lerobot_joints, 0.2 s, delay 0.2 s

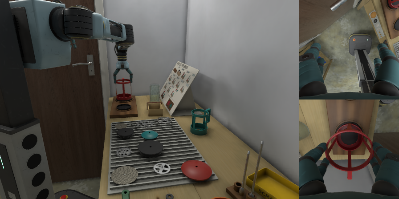R joints 83 9 -100 50 -88 76 98, 588 -74 920, 1 1 -100, -54 84 0, 90, tips 19 -52 132, 19 54 132, -19 55 132, -19 -53 132. L joints 116 59 -97 116 -71 98 -32, 403 218 1148, 0 0 -100, 0 -100 0, 112, tips 19 66 131, 19 -66 131, -19 -66 131, -19 66 131. Torso joints 757. Base. Camera -480 -759 1201, 86 40 -32, 42 -91 -1
{"right_j1.pos": 83.1, "right_j2.pos": 8.9, "right_j3.pos": -99.9, "right_j4.pos": 49.7, "right_j5.pos": -88.2, "right_j6.pos": 76.4, "right_j7.pos": 98.3, "right_grip.pos": 80, "right_thumb_x.pos": 18.9, "right_thumb_y.pos": -51.7, "right_thumb_z.pos": 131.6, "right_index_x.pos": 18.6, "right_index_y.pos": 54.1, "right_index_z.pos": 131.7, "right_middle_x.pos": -18.6, "right_middle_y.pos": 54.8, "right_middle_z.pos": 131.8, "right_ring_x.pos": -18.6, "right_ring_y.pos": -52.8, "right_ring_z.pos": 131.9, "left_j1.pos": 116.4, "left_j2.pos": 58.9, "left_j3.pos": -96.6, "left_j4.pos": 116.1, "left_j5.pos": -70.6, "left_j6.pos": 98.4, "left_j7.pos": -32.1, "left_grip.pos": 100, "left_thumb_x.pos": 18.6, "left_thumb_y.pos": 66.1, "left_thumb_z.pos": 131.0, "left_index_x.pos": 18.6, "left_index_y.pos": -66.1, "left_index_z.pos": 131.0, "left_middle_x.pos": -18.6, "left_middle_y.pos": -66.1, "left_middle_z.pos": 131.0, "left_ring_x.pos": -18.6, "left_ring_y.pos": 66.1, "left_ring_z.pos": 131.0, "t1.pos": 757.1, "forward.pos": 0.0, "left.pos": 0.0, "turn_left.pos": 0.0}

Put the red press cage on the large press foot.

{"right_j1.pos": 83.2, "right_j2.pos": 9.1, "right_j3.pos": -100.0, "right_j4.pos": 50.3, "right_j5.pos": -88.3, "right_j6.pos": 76.3, "right_j7.pos": 98.7, "right_grip.pos": 76, "right_thumb_x.pos": 19.1, "right_thumb_y.pos": -52.8, "right_thumb_z.pos": 131.6, "right_index_x.pos": 18.6, "right_index_y.pos": 55.1, "right_index_z.pos": 131.7, "right_middle_x.pos": -18.6, "right_middle_y.pos": 55.8, "right_middle_z.pos": 131.8, "right_ring_x.pos": -18.6, "right_ring_y.pos": -53.9, "right_ring_z.pos": 131.9, "left_j1.pos": 116.5, "left_j2.pos": 59.1, "left_j3.pos": -96.5, "left_j4.pos": 116.5, "left_j5.pos": -70.5, "left_j6.pos": 98.5, "left_j7.pos": -31.9, "left_grip.pos": 100, "left_thumb_x.pos": 18.6, "left_thumb_y.pos": 66.1, "left_thumb_z.pos": 131.0, "left_index_x.pos": 18.6, "left_index_y.pos": -66.1, "left_index_z.pos": 131.0, "left_middle_x.pos": -18.6, "left_middle_y.pos": -66.1, "left_middle_z.pos": 131.0, "left_ring_x.pos": -18.6, "left_ring_y.pos": 66.1, "left_ring_z.pos": 131.0, "t1.pos": 757.3, "forward.pos": 0.0, "left.pos": 0.0, "turn_left.pos": 0.0}
